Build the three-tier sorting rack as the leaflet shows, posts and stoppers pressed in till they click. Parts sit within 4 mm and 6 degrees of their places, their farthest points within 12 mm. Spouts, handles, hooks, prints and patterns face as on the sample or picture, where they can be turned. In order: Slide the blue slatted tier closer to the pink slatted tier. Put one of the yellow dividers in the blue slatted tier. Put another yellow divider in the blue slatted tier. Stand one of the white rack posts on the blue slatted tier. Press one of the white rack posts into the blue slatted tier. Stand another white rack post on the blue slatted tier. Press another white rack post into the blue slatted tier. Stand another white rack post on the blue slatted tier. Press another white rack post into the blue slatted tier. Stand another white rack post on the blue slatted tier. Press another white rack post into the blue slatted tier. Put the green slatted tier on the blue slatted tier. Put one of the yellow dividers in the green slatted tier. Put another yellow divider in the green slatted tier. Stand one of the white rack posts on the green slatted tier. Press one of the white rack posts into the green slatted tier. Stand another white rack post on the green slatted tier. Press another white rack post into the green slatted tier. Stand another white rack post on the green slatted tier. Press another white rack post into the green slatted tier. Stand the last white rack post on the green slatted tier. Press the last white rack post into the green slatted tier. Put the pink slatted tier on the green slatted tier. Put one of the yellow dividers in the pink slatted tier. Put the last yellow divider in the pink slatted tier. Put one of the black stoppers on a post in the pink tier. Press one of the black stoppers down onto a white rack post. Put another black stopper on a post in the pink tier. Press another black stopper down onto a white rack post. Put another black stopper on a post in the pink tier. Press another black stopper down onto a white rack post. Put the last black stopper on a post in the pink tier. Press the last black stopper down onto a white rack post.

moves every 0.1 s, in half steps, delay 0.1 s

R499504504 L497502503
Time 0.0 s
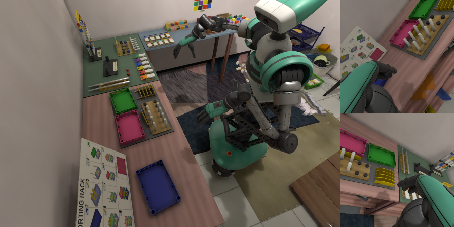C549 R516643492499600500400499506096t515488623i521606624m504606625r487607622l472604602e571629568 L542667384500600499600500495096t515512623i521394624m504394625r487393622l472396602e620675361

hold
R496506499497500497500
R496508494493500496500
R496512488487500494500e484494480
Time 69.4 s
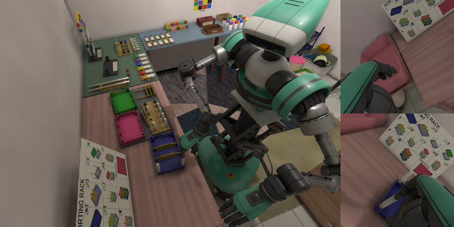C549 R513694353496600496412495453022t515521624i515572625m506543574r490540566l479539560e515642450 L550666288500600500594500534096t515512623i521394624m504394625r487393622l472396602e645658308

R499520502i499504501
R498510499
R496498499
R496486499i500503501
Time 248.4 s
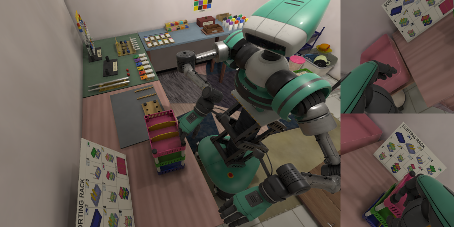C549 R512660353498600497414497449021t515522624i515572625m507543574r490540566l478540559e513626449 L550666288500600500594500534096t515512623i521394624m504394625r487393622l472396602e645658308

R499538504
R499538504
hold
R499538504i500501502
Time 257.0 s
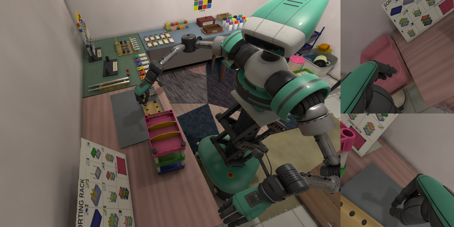C549 R453678429500600500410500456000t515540625i517553626m506543574r490540566l479539559e522632511 L549666288500600500594500534096t515512623i521394624m504394625r487393622l472396602e645658308

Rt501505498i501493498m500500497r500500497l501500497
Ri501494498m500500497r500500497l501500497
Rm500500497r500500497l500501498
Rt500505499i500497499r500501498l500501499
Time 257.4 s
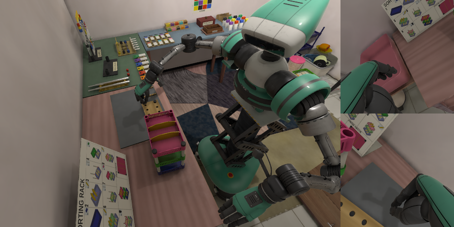C549 R453678429500600500410500456000t515540625i517551625m506543571r490540563l479539557e522632511 L549666288500600500594500534096t515512623i521394624m504394625r487393622l472396602e645658308

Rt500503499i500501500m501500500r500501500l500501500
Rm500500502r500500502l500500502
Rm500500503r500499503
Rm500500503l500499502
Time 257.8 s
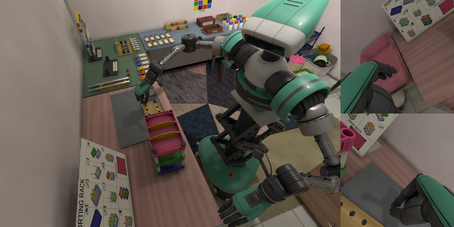C549 R453678429500600500410500456000t515539625i517550625m506543571r490541563l478540557e522632511 L549666288500600500594500534096t515512623i521394624m504394625r487393622l472396602e645658308

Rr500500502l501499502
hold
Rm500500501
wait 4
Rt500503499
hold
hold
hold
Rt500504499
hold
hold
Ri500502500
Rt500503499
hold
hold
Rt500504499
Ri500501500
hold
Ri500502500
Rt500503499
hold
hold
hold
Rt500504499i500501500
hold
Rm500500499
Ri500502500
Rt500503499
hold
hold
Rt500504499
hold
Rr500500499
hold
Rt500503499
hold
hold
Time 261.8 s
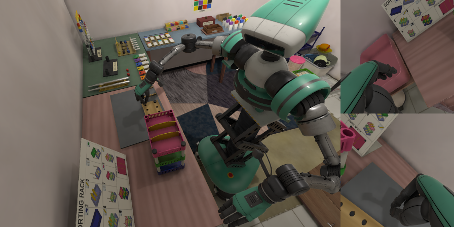C549 R453678429500600500410500456000t515539625i518550625m506543573r490540565l479539558e522632511 L549666288500600500594500534096t515512623i521394624m504394625r487393622l472396602e645658308

hold
Rt500504499
Rl500501499
hold
Rt500503499
hold
hold
Rt500504499
hold
hold
Rt500503499
hold
hold
hold
Rt500504499i500501500
hold
hold
Ri500502500
Rt500503499
hold
hold
Rt500504499
hold
hold
hold
Rt500503499
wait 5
R497506509504500501500m500500499
R493516521506502502500t500500499i499506501
R488532542511504506500t500490500i498516502m500500501r500500501l500500501
R482546559516504508500t500482500i498519501m500500502
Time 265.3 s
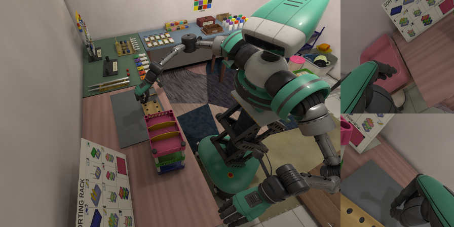C549 R452681432499600503410500456000t514538624i518551626m506543572r490540565l479540558e523632512 L549666288500600500594500534096t515512623i521394624m504394625r487393622l472396602e645658308

R476556570520506509500t500483500i498522501r500500501
R474560576522506510500i498516499
R474560576525506513500i499507499
R474560576529506514500t501499500
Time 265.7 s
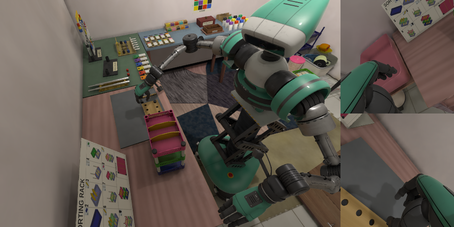C549 R446694449492598520408500460025t514520624i515575627m507543574r490540566l479540559e526635516 L549666288500600500594500534096t515512623i521394624m504394625r487393622l472396602e645658308

R476556570531506515500i500499499
R478554566532504513500t500501500i500499499
R480552561532504513500t500501500e496510492
R481548557530504512500t500501500
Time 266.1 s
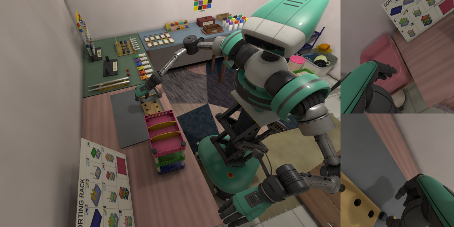C549 R441705464484590541407500464023t515520624i515573625m507543574r490540566l479540559e526638515 L549666288500600500594500534096t515512623i521394624m504394625r487393622l472396602e645658308

R485536544524504510500
R492524529517504506500i500499500
R495512515t500501500
hold
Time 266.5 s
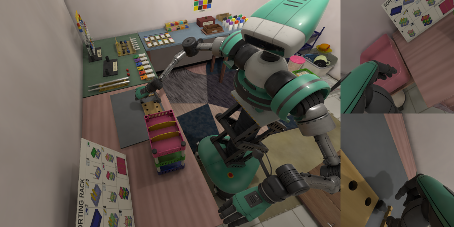C549 R439710471481583552406500466023t515520624i515573625m507543574r490540566l479540559e526639513 L549666288500600500594500534096t515512623i521394624m504394625r487393622l472396602e645658308

hold
hold
R501506498506498502500
R501516498513496504500
R501530498518496508500
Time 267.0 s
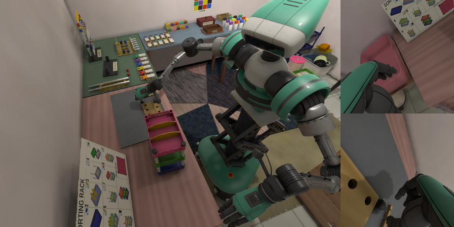C549 R439711471480581555406500465022t515521624i515573625m507543574r490540566l479540559e525641512 L549666288500600500594500534096t515512623i521394624m504394625r487393622l472396602e645658308

R501538498518496508500
R500536500513496506500
R500526500
R500514500
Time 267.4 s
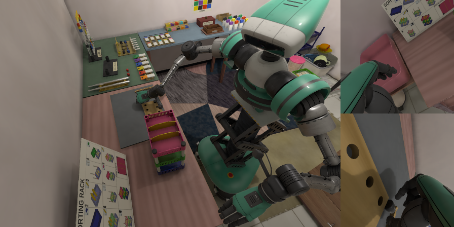C549 R439717471475574562407500463022t515521624i515573625m507543574r490540566l479540559e524644509 L549666288500600500594500534096t515512623i521394624m504394625r487393622l472396602e645658308

hold
hold
hold
R500500500t500504500i500495500
R500502500
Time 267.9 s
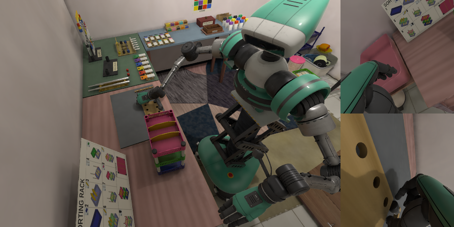C549 R439719471474574562407499462022t515521624i515572625m507543574r490540566l479540559e524645509 L549666288500600500594500534096t515512623i521394624m504394625r487393622l472396602e645658308

R500504500t500504500i500495500
Rt500504500i500495500
Rt500504500i500495500
Rt500504500i500495500
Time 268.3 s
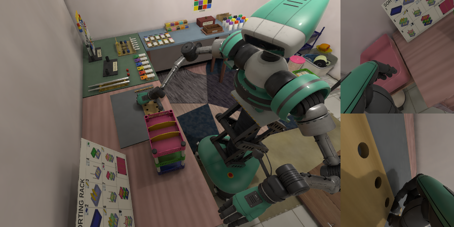C549 R438720471474574562407500462013t515527624i515566626m507543574r490540566l479540559e524645508 L549666288500600500594500534096t515512623i521394624m504394625r487393622l472396602e645658308

Rt500504500i500495500
Rt500499500i500498500
Rt500504499i501495498m500500499
Rt500509498i501491497m500500497r500500497l500500498
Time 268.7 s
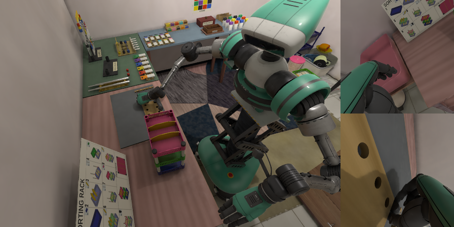C549 R438720471474574562407499462010t515528625i515563626m507543574r490540566l479540559e524645508 L549666288500600500594500534096t515512623i521394624m504394625r487393622l472396602e645658308

Rt501511497i501491497l501500497
Rt501511497m500500497r500500497
R502498501i501491497m500500497r500500497l501501498
R501488503495500496500m500500497l500500498
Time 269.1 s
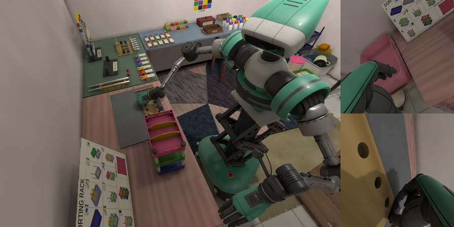C549 R438720471474574562407499462008t515529624i515562625m507544571r490540562l479540556e524645508 L549666288500600500594500534096t515512623i521394624m504394625r487393622l472396602e645658308

R499478502489500494500m500500497r500500497l500500498
R500470500480500491500
R505470497472498489500m500500497r500501497l500501498
R507474498467498487500
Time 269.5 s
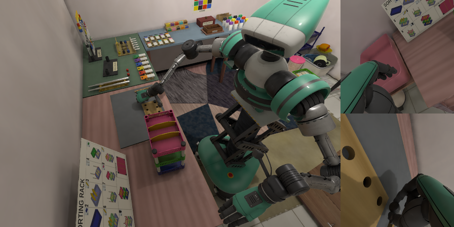C549 R439716471478581554407500462008t515529624i515562625m507544567r490540559l479540554e525643511 L549666288500600500594500534096t515512623i521394624m504394625r487393622l472396602e645658308

R510480495465498486500m500500497r500501498l500501498
R511486493465496486500
R510490495465496486500e515478524
R510490495465496484500m500501498r499501499l500501499
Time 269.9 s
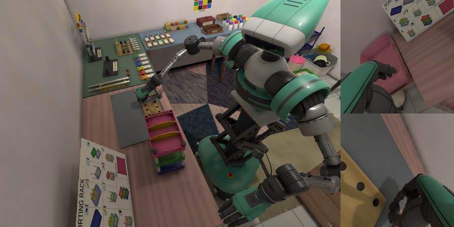C549 R441713469486594532408500460008t515530624i515562625m507544564r490541557l478541552e529639518 L549666288500600500594500534096t515512623i521394624m504394625r487393622l472396602e645658308

R510490495465498484500
R510492495465498484500
R510492495465496484500
R510494495465496484500
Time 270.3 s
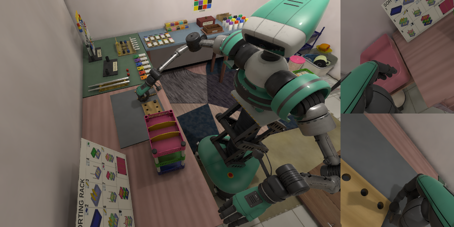C549 R444711467496600508409500458009t515530624i515562625m507545562r490542556l478542551e531636521 L549666288500600500594500534096t515512623i521394624m504394625r487393622l472396602e645658308

R510496495465496484500
R510498495465498484500
R510496495466498482500
R510498495468496483500
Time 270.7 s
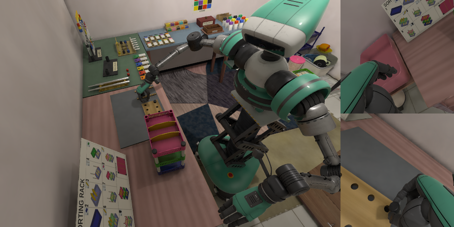C549 R446710465507598484410500456009t515530624i515562625m507545562r490542556l478542551e533636523 L549666288500600500594500534096t515512623i521394624m504394625r487393622l472396602e645658308

R508500494466496482500
R511502493466496482500
R511502493466498482500
R509504492466498482500
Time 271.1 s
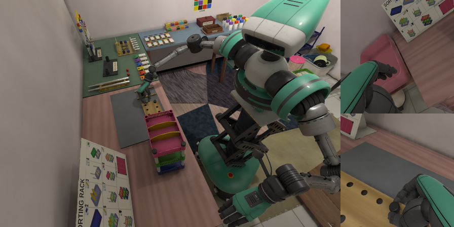C549 R448710463520590462411500454009t515530624i515562625m507545562r490542556l478542551e534639523 L549666288500600500594500534096t515512623i521394624m504394625r487393622l472396602e645658308

R508506494466496482500
R508506494466496482500
R508504494468498483500
R508504494475498487500
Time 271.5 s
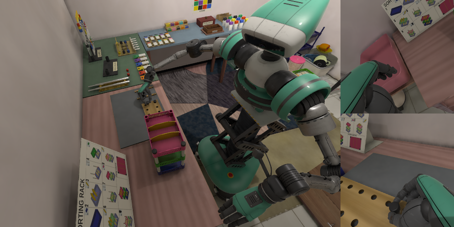C549 R451711461531575442412500452009t515530624i515562625m507545562r490542556l478542551e532645519 L549666288500600500594500534096t515512623i521394624m504394625r487393622l472396602e645658308

R506502496484498492500
R503502497491500495500
hold
hold
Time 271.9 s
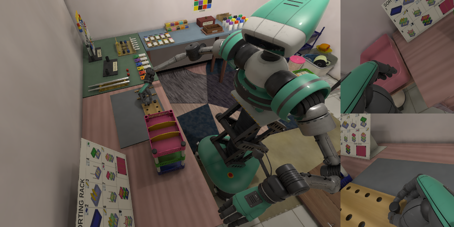C549 R452711460536567435413499451009t515530624i515562625m507545562r490542556l478542551e531649516 L549666288500600500594500534096t515512623i521394624m504394625r487393622l472396602e645658308

R500498500
hold
R500502500
R500508500
R500512500
R500512500
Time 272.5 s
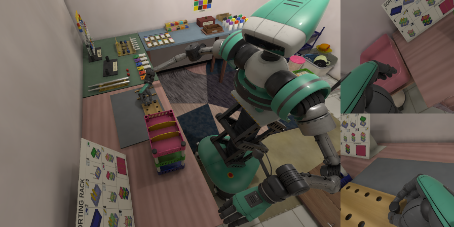C549 R452712460536567435413499451009t515530624i515562625m507545562r490542556l478542551e531650515 L549666288500600500594500534096t515512623i521394624m504394625r487393622l472396602e645658308

R500508500
R500506500
R500506500
R502506501
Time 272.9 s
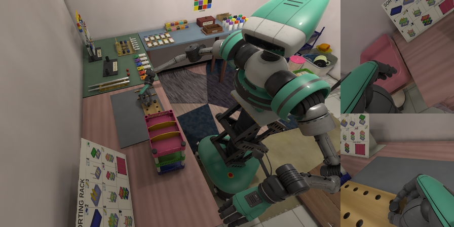C549 R452714460536567435413500451009t515530624i515562625m507545562r490542556l478542551e531651514 L549666288500600500594500534096t515512623i521394624m504394625r487393622l472396602e645658308

hold
hold
R500500500
hold
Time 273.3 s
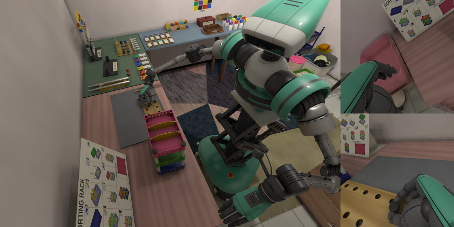C549 R452714460536567435413499452009t515530624i515562625m507545562r490542556l478542551e531651514 L549666288500600500594500534096t515512623i521394624m504394625r487393622l472396602e645658308

hold
hold
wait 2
Rt501506499i501494499
Rt500501500i500499500
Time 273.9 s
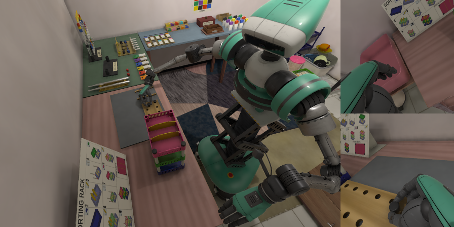C549 R452714460536567435413499451009t515530624i515562625m507545562r490542556l478542551e531651514 L549666288500600500594500534096t515512623i521394624m504394625r487393622l472396602e645658308

Rt500499500i500501500
Rt500499500i500501500
Rt500498500i500502500
Rt500497500i500502500
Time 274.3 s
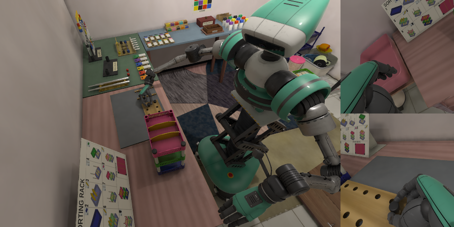C549 R452714460536567435413499451011t516528624i515564625m507545562r490542556l478542551e531651514 L549666288500600500594500534096t515512623i521394624m504394625r487393622l472396602e645658308

R500498500t500493500i500507500m500500502r500499502l500499501
Rt500489500i500512500m500498507r500499504l501498505
Rt500492500m500498508l500499503
Rm499499507r500499506l501499505
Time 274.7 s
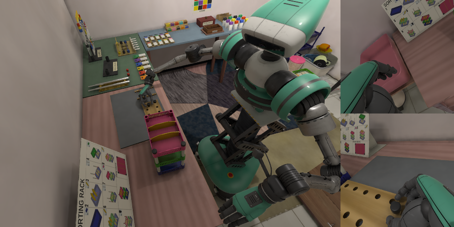C549 R452714460536567435413500451024t515519624i515574626m507543567r490541559l478540554e531651514 L549666288500600500594500534096t515512623i521394624m504394625r487393622l472396602e645658308

Rm499501505l501499504
Rt500499500r500499505
Rr500500502
Rm500500501r500500501l500500501
R500498500502500501500
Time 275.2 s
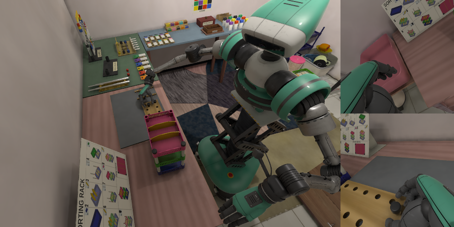C549 R452714460536567435413499451029t515517624i515577625m506544573r490540565l479539559e531651514 L549666288500600500594500534096t515512623i521394624m504394625r487393622l472396602e645658308

R500496500506500502500
R501492498513500506500
R503488497521502511500
R503484497527502515500
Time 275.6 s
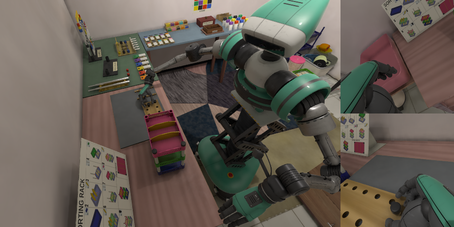C549 R452714460535570438413500451029t515517624i515577625m506544574r490540566l478539559e532650515 L549666288500600500594500534096t515512623i521394624m504394625r487393622l472396602e645658308

R503484497528502516500
R504486495530502517500
R504488495532504517500
R504488495530504517500
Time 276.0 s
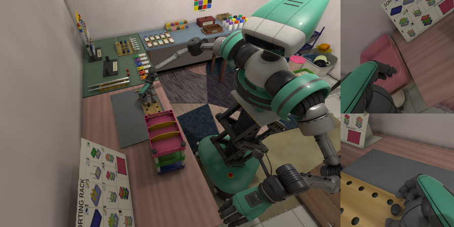C549 R452712460525585453412500453029t515517624i515577625m506544574r490540566l478539559e534643522 L549666288500600500594500534096t515512623i521394624m504394625r487393622l472396602e645658308

R504488495530502517500
R504490495531502515500
R504490495531502515500
R504490495531504515500
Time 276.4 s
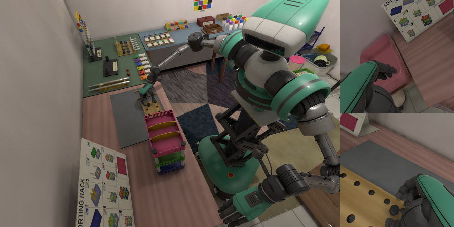C549 R452710459514595473411500455029t515517624i515577625m506544574r490540566l478539559e535637525 L549666288500600500594500534096t515512623i521394624m504394625r487393622l472396602e645658308

R504492493531504515500
R504492495529502514500
R501494496523502512500
R501496498515502507500
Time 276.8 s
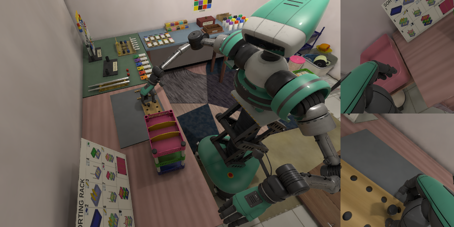C549 R453708459503600493410500457029t515517624i515577625m506544574r490540566l478539559e535635525 L549666288500600500594500534096t515512623i521394624m504394625r487393622l472396602e645658308

R500498500508500503500
hold
hold
R499506502t500501500i500499500
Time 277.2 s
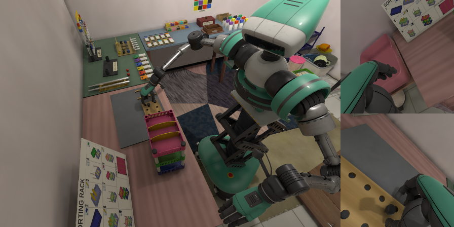C549 R453708459500600501410500457029t515517624i515577625m506544574r490540566l478539559e535635525 L549666288500600500594500534096t515512623i521394624m504394625r487393622l472396602e645658308

R501514503498502499500t500505500i500495500
R501520503
R501522503t500505500i500495500
R499518502t500504500i500495500e497498497
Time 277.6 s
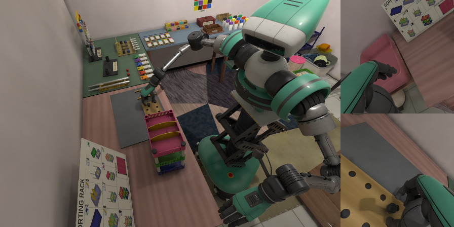C549 R453710460500600500409500458023t515520624i515573626m506544574r490540566l478539559e535636525 L549666288500600500594500534096t515512623i521394624m504394625r487393622l472396602e645658308

R499514502t500504500i500495500
R497506501499500502500t500504500i500495500
R502506501t500504500i500495500
Rt500504500i500495500
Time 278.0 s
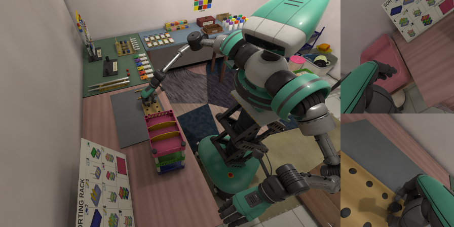C549 R453713460500600500409500458015t516525624i516567626m506544574r490540566l478539559e534636524 L549666288500600500594500534096t515512623i521394624m504394625r487393622l472396602e645658308

Rt500504500i500494500
Rt499504500i500494500
Rt499502500
Rt500504499i500495498
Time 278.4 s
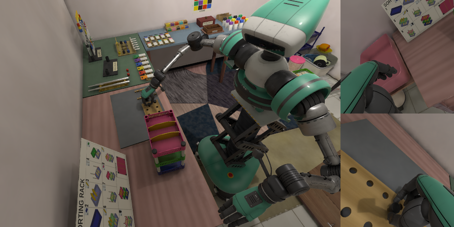C549 R453714460500600500409500458010t515528625i516562626m506544574r490540566l478539559e534636524 L549666288500600500594500534096t515512623i521394624m504394625r487393622l472396602e645658308

Rt501509498i501492497m500500497r500501498l500500498
Rt501511497i501491497r500500497l501500497
Rt502512497i502490497m500500497
Rt501509498i501492498m500500498r500500498
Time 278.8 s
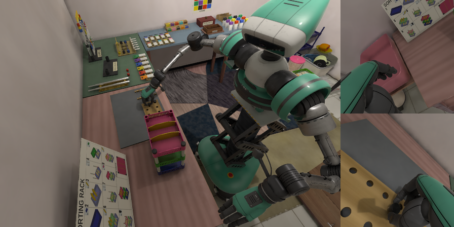C549 R453714460500600500409500458008t515529624i515561625m506544571r490540563l479539557e534636524 L549666288500600500594500534096t515512623i521394624m504394625r487393622l472396602e645658308

Rt500502499i500497499m500500501r500501501l500500501
Rt500499500i499500500r500500502
Rt500498500i500501500
Rt500498500i500502500l500500501
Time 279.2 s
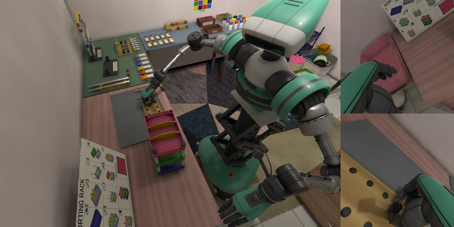C549 R453714460500600500409500458010t515527625i515562626m506544572r490540564l479539557e534636524 L549666288500600500594500534096t515512623i521394624m504394625r487393622l472396602e645658308

Rt500498500i500503500
Rt500497500i500504500
Rt500499500i499505500m500500501
Rr500500501l500500501
Rt500501500i500502500m500500501
